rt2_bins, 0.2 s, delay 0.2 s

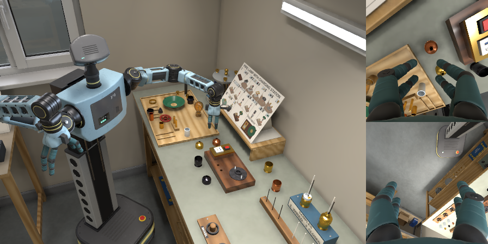R 271 -389 424, 0 0 -100, 0 100 0, 112, tips 19 -66 131, 19 66 131, -19 66 131, -19 -66 131. L 476 428 132, 0 0 -100, 36 -93 0, 36, tips 19 26 131, 19 -26 131, -19 -26 131, -19 26 131. Base. Camera 1044 -857 1175, -41 69 -59, 86 51 0

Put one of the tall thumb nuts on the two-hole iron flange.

0 128 128 128 128 128 128 0 128 128 128 128 128 128 128 128 128 128 128 128 93 153 132 128 128 152 175 128 128 128 128 128 128 128 128 128 128 128 128 128 128 128
